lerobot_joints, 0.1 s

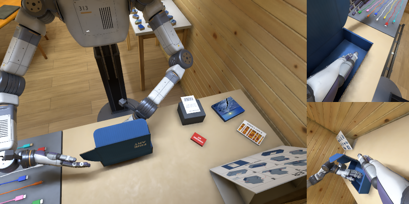R joints 42 37 -44 52 128 -83 4, 548 -202 976, -59 81 -9, 77 52 -37, 29, tips 55 104 74, 27 143 96, 4 153 102, -18 145 97, -40 123 85. L joints 42 25 -64 85 72 -71 22, 441 15 851, -64 -15 -75, -67 59 46, 30, tips 56 -104 74, 27 -144 97, 3 -153 102, -15 -146 96, -40 -123 85. Torso joints 793. Base. Camera 919 12 1646, -58 18 -80, 28 96 2
{"right_j1.pos": 42.4, "right_j2.pos": 37.5, "right_j3.pos": -43.5, "right_j4.pos": 52.4, "right_j5.pos": 127.9, "right_j6.pos": -83.3, "right_j7.pos": 4.1, "right_grip.pos": 31, "right_thumb_x.pos": 55.0, "right_thumb_y.pos": 103.8, "right_thumb_z.pos": 74.5, "right_index_x.pos": 26.8, "right_index_y.pos": 143.4, "right_index_z.pos": 96.5, "right_middle_x.pos": 4.3, "right_middle_y.pos": 153.1, "right_middle_z.pos": 102.2, "right_ring_x.pos": -17.6, "right_ring_y.pos": 144.6, "right_ring_z.pos": 97.5, "right_little_x.pos": -39.9, "right_little_y.pos": 122.7, "right_little_z.pos": 85.0, "left_j1.pos": 42.4, "left_j2.pos": 25.1, "left_j3.pos": -64.0, "left_j4.pos": 84.7, "left_j5.pos": 72.4, "left_j6.pos": -70.5, "left_j7.pos": 22.0, "left_grip.pos": 31, "left_thumb_x.pos": 55.7, "left_thumb_y.pos": -103.6, "left_thumb_z.pos": 74.4, "left_index_x.pos": 26.6, "left_index_y.pos": -143.5, "left_index_z.pos": 96.9, "left_middle_x.pos": 2.7, "left_middle_y.pos": -152.7, "left_middle_z.pos": 101.6, "left_ring_x.pos": -15.1, "left_ring_y.pos": -146.3, "left_ring_z.pos": 95.6, "left_little_x.pos": -40.1, "left_little_y.pos": -122.5, "left_little_z.pos": 85.2, "t1.pos": 793.3, "forward.pos": 0.0, "left.pos": 0.0, "turn_left.pos": 0.0}

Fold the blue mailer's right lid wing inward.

{"right_j1.pos": 36.8, "right_j2.pos": 42.4, "right_j3.pos": -43.1, "right_j4.pos": 62.6, "right_j5.pos": 129.8, "right_j6.pos": -79.2, "right_j7.pos": 5.7, "right_grip.pos": 30, "right_thumb_x.pos": 55.0, "right_thumb_y.pos": 103.8, "right_thumb_z.pos": 74.5, "right_index_x.pos": 26.8, "right_index_y.pos": 143.4, "right_index_z.pos": 96.5, "right_middle_x.pos": 4.4, "right_middle_y.pos": 153.2, "right_middle_z.pos": 102.0, "right_ring_x.pos": -17.7, "right_ring_y.pos": 144.7, "right_ring_z.pos": 97.9, "right_little_x.pos": -39.9, "right_little_y.pos": 122.7, "right_little_z.pos": 85.0, "left_j1.pos": 42.8, "left_j2.pos": 24.2, "left_j3.pos": -64.4, "left_j4.pos": 82.2, "left_j5.pos": 73.7, "left_j6.pos": -72.5, "left_j7.pos": 22.1, "left_grip.pos": 31, "left_thumb_x.pos": 55.7, "left_thumb_y.pos": -103.5, "left_thumb_z.pos": 74.4, "left_index_x.pos": 26.6, "left_index_y.pos": -143.9, "left_index_z.pos": 97.4, "left_middle_x.pos": 2.2, "left_middle_y.pos": -153.0, "left_middle_z.pos": 101.3, "left_ring_x.pos": -28.1, "left_ring_y.pos": -137.3, "left_ring_z.pos": 104.6, "left_little_x.pos": -40.2, "left_little_y.pos": -122.3, "left_little_z.pos": 84.8, "t1.pos": 793.0, "forward.pos": 0.0, "left.pos": -0.1, "turn_left.pos": 0.0}
